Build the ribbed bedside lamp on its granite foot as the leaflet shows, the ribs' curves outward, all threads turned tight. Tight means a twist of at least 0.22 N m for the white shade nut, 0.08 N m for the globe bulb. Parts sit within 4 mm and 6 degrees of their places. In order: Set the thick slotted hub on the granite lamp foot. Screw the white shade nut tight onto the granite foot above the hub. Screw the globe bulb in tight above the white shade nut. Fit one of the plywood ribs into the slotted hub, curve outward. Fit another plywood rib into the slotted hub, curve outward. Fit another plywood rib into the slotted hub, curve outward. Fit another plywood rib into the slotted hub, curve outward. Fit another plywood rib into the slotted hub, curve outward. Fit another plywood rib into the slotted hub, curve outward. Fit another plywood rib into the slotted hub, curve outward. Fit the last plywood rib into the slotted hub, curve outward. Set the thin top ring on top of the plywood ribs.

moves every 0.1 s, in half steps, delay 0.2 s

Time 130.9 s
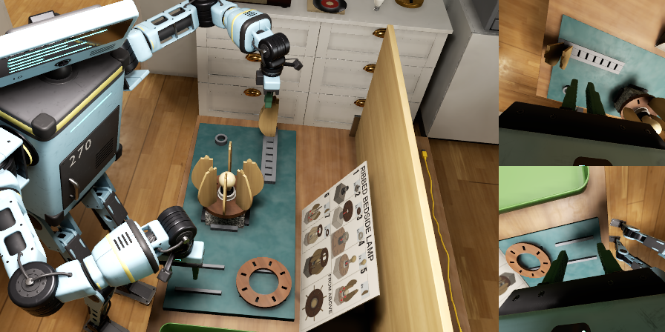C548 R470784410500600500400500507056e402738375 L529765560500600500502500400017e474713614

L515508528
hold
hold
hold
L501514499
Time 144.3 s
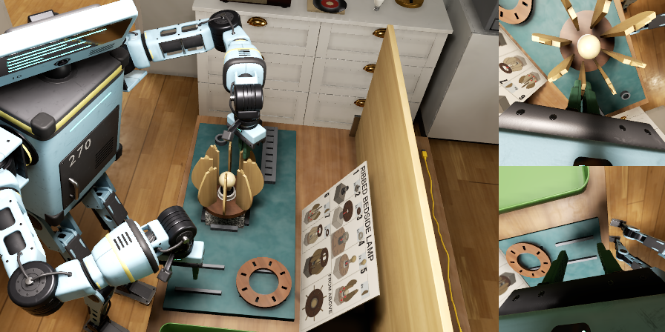C548 R470784410500600500400500507056e401738375 L508761496500600500435500576005e493706572

hold
L500500500
hold
hold
hold
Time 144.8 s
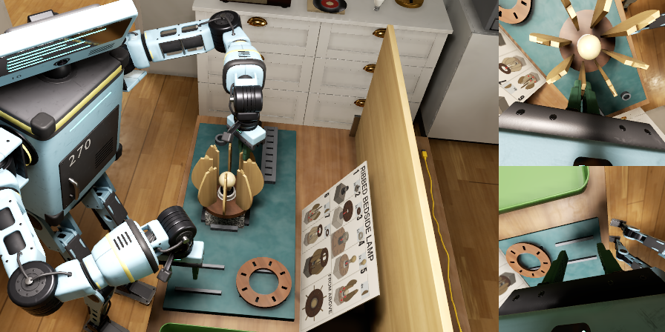C548 R470784410500600500400500507056e401738375 L508762496500600500435500576005e493707572

hold
hold
L500500500500500500512
hold
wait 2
L500498500
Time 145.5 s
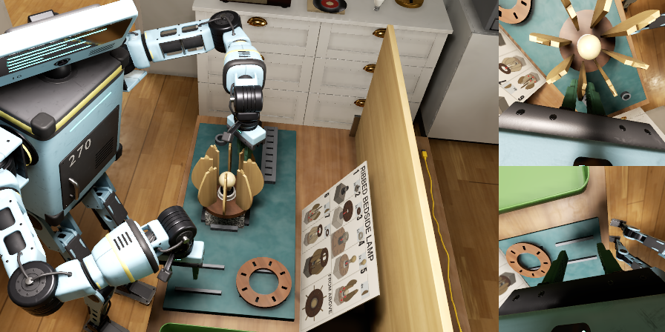C548 R470784410500600500400500507056e401738375 L508762496500600500435500576017e493707572

L500488500
R501500501 L500472500
R513506504 L500448500
R527512509500498500500 L500432503
R549522515500494500500 L496436521
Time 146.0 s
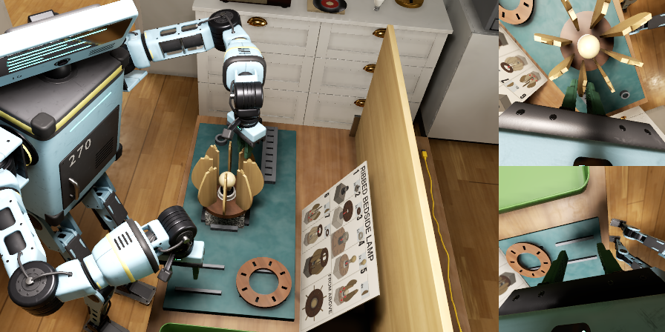C548 R470784410500600500400500507056e402738375 L508757496500600500435500576017e492706572

R566528521500494500500 L491452544
R576532525500494500500 L485472571
R580532526499492499500 L480490594
R580532526499492499500 L475500605e469510597
R580534526499492499500 L474500610e461514600
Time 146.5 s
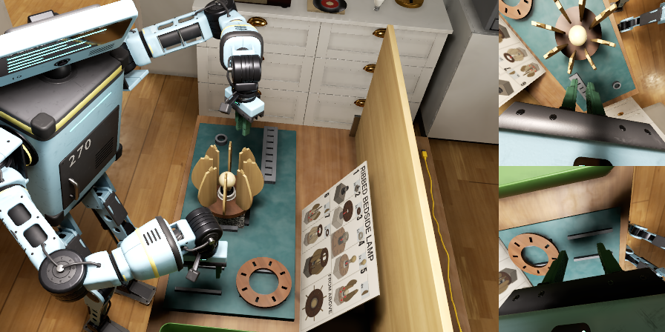C548 R486791415499600500400499502056e413740385 L506745507501600500435500576017e489701580

R577536523500492497500 L472500608e455520598
R573538522500494497500 L475500605e450524591
R557546518500496500500 L478500600e447528585
R537548513 L480498588e448526572
R517546505499498499500 L484502564
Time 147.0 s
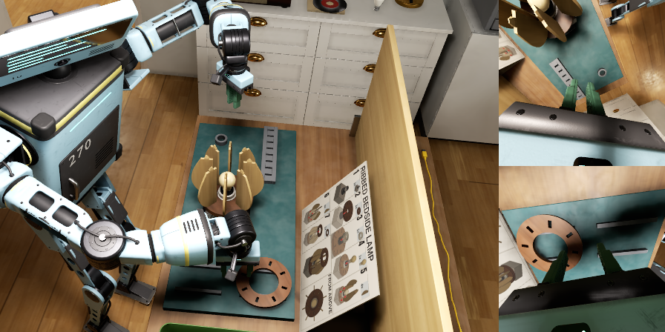C548 R506801421500600500400500495056e429741405 L499745536501600500435501576017e478706607

R508530500 L490498537
R503518497 L496500516501500501500
hold
hold
hold
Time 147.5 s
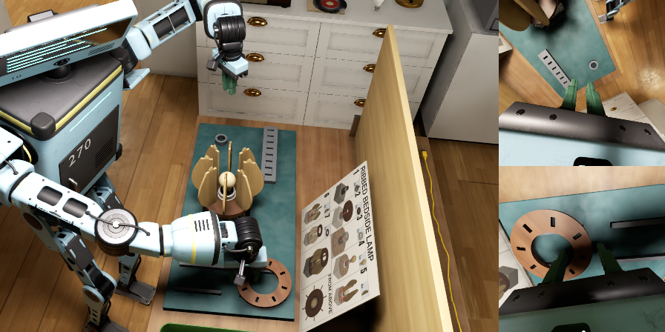C548 R509809422500600500400500494056e434744416 L496744549501600500435500576017e469711619

R499508499
R498516496
R498520493
R500516494497500500500
R498510496
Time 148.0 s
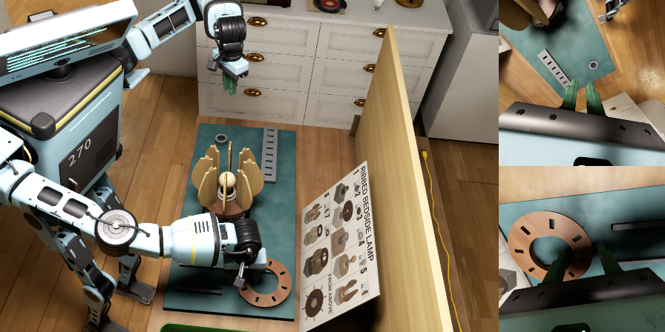C548 R509811422500600500400500494056e433745416 L496745549500600500435500576017e470711618

hold
hold
R500500500500500500460
R500500500500500500460
R500500500500500500460
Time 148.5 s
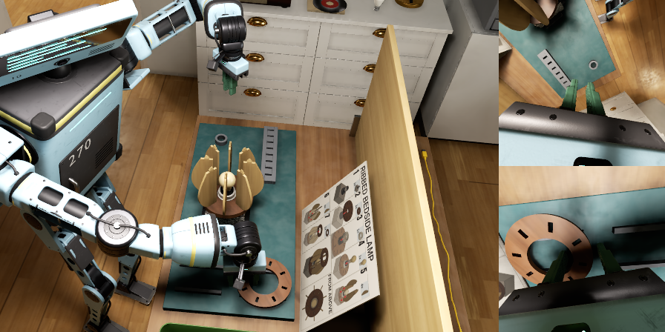C548 R509813421500600498400500494056e433746417 L496745549500600500435500576017e470711618

R500500500500500500465
hold
hold
R500486500
R500468500
R500438503
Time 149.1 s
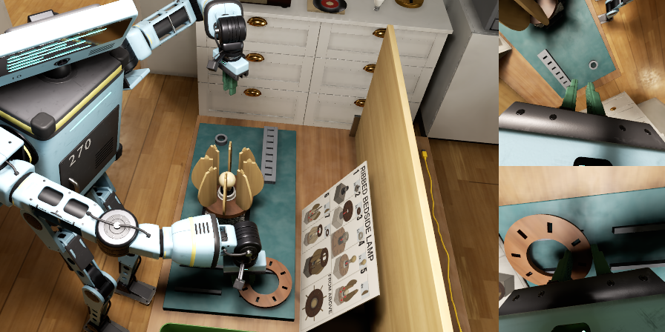C548 R509813421500600498400500494035e433746417 L496745549500600500435500576017e470711618

R496412507
R495396509501498501500
R493390513e501444479
R493388513500498500500e501440484 L500500500
R492388514500498500500e501444490
